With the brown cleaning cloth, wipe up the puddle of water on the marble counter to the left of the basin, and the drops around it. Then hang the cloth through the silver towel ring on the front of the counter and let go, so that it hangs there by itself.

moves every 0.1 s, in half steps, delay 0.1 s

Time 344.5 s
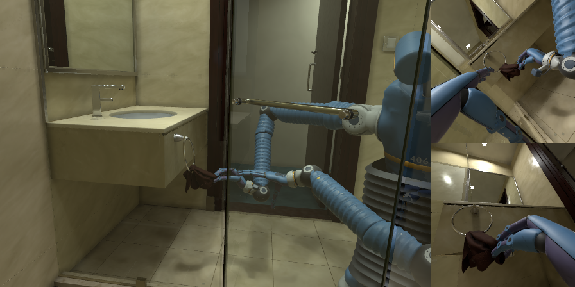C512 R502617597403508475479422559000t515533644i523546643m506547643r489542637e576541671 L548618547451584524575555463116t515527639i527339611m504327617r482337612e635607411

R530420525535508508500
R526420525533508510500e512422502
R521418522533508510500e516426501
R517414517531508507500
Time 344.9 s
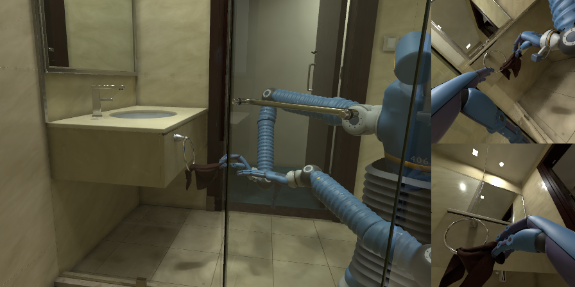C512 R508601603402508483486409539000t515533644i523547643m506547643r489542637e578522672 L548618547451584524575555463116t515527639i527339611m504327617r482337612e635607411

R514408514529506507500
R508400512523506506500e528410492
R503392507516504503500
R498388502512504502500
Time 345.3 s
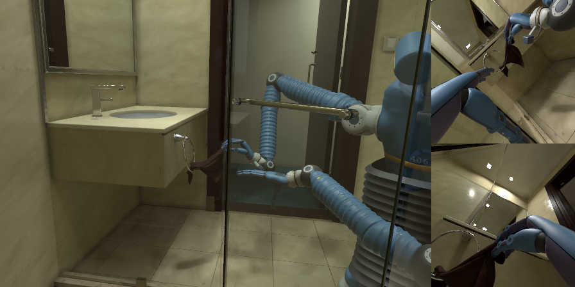C512 R510578606401507490491402520000t515533644i523547643m506547643r489542637e586495669 L548618547451584524575555463116t515527639i527339611m504327617r482337612e635607411

R492388497514504502500
R488388496514504502500
R488388496512504502500
R489388494512504502500e549412472
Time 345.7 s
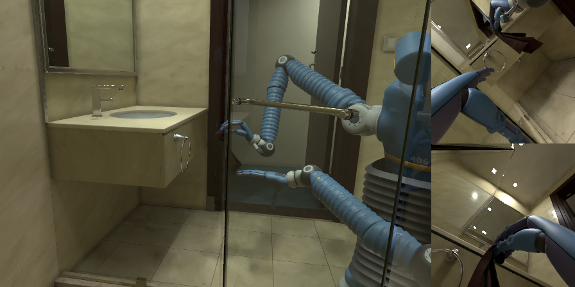C512 R507555606400507494492401510000t515533644i523547643m506547643r489542637e597473665 L548618547451584524575555463116t515527639i527339611m504327617r482337612e635607411

R489388494514504502500e542404454
R485388491514504502500e544410453
R481388491512506502500e553424462
R479390492506506501500e558438471
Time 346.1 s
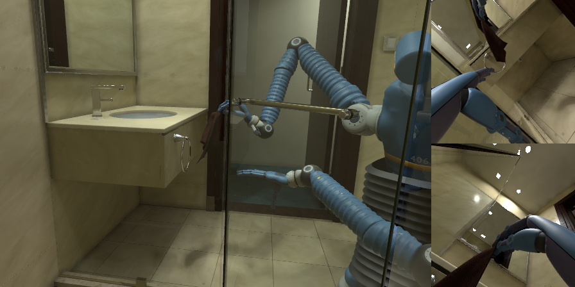C512 R504535604400507497493400502000t515533644i523547643m506547643r489542637e606457658 L548618547451584524575555463116t515527639i527339611m504327617r482337612e635607411

R477390492502504500500e557446475
R475392490500504498500e553454476
R473392489500506498500e549460476
R471392489e541464474
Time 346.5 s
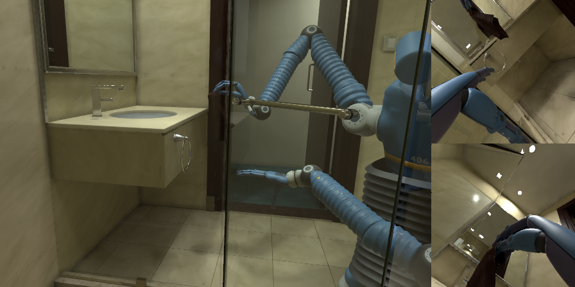C512 R498513603400508501492400500000t515533644i523547643m506547643r489542637e620444651 L548618547451584524575555463116t515527639i527339611m504327617r482337612e635607411

R470392487500504500500e535468473
R465394488500506500500
R464398488500506498500e520486489
R453402492500504498500e507496497
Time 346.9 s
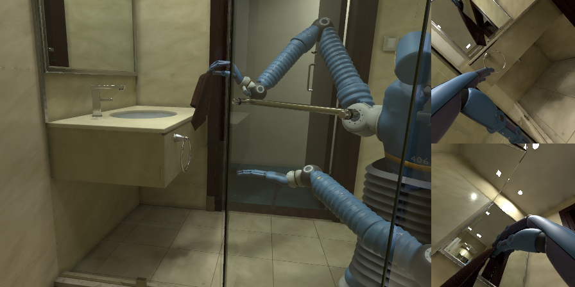C512 R490491600401509505491400501000t515533644i523547643m506547643r489542637e630436645 L548618547451584524575555463116t515527639i527339611m504327617r482337612e635607411

R443408499e488500496
R431426503502500500500e466498484
R447454503e464498484
R480480501502500502500e475502494
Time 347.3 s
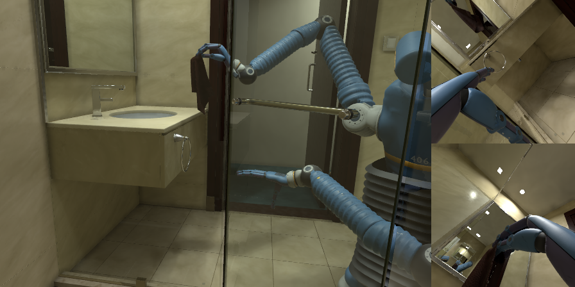C512 R476474600401510506490401500000t515533644i523547643m506547643r489542637e630433642 L548618547451584524575555463116t515527639i527339611m504327617r482337612e635607411

hold
hold
hold
hold
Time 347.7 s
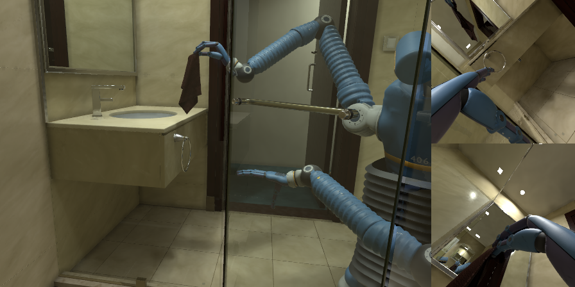C512 R476473600401509506491400500000t515533644i523547643m506547643r489542637e630433642 L548618547451584524575555463116t515527639i527339611m504327617r482337612e635607411

hold
hold
hold
hold
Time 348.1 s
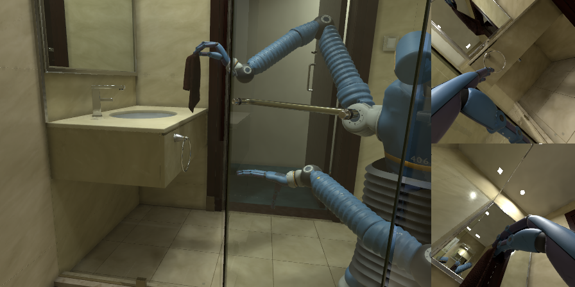C512 R476473600401509506491400500000t515533644i523547643m506547643r489542637e630434642 L548618547451584524575555463116t515527639i527339611m504327617r482337612e635607411

hold
hold
hold
hold
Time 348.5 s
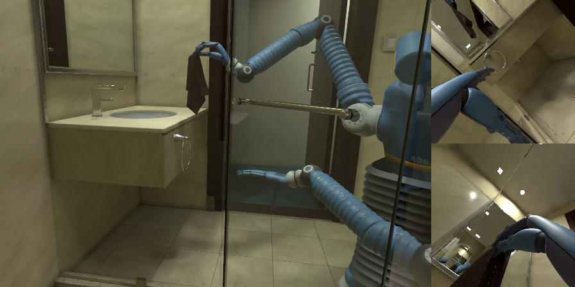C512 R476473600401509506491400500000t515533644i523547643m506547643r489542637e630434642 L548618547451584524575555463116t515527639i527339611m504327617r482337612e635607411

hold
hold
hold
hold
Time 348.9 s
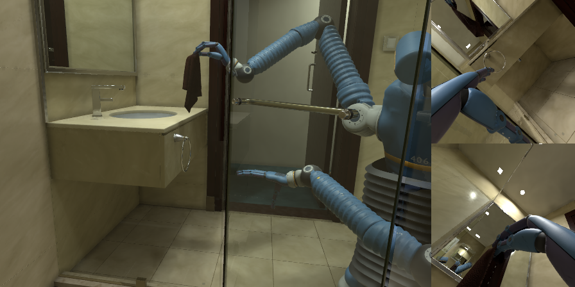C512 R476473600401509506491400500000t515533644i523547643m506547643r489542637e630434642 L548618547451584524575555463116t515527639i527339611m504327617r482337612e635607411

hold
hold
hold
hold
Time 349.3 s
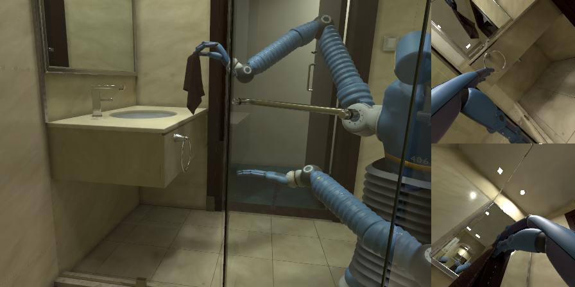C512 R476473600401509506491400500000t515533644i523547643m506547643r489542637e630434642 L548618547451584524575555463116t515527639i527339611m504327617r482337612e635607411

hold
hold
hold
hold
